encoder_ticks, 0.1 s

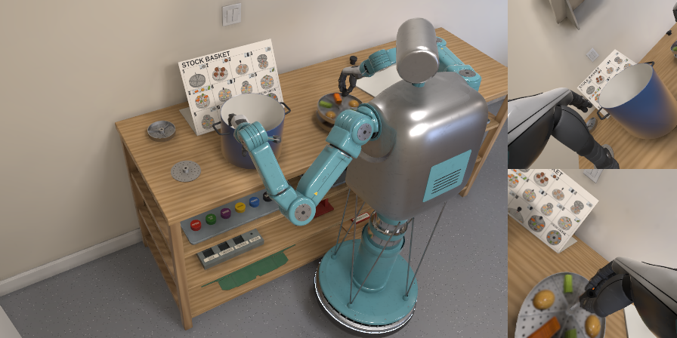R joints 89 31 -83 128 47 -94 96, 444 -54 998, 2 12 -99, 100 0 2, 12, tips 16 34 125, 21 62 125, 4 59 125. L joints -12 44 81 122 90 -97 -18, 293 520 1092, 34 -6 -94, -92 16 -34, 96, tips 15 12 123, 21 -106 124, 4 -106 125. Torso joints 296. Base. Camera -748 1096 2128, 61 -37 -70, -50 -87 3
3064,2397,1104,3508,2583,975,3135,12,16,34,125,21,62,125,4,59,125,1908,2550,2967,3434,3075,944,1841,96,15,12,123,21,-106,124,4,-106,125,296,0,0,2048

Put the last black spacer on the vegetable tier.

3064,2396,1105,3507,2584,975,3134,0,16,40,123,21,58,124,4,55,123,1908,2550,2967,3434,3075,944,1841,96,15,12,123,21,-106,124,4,-106,125,296,0,0,2048
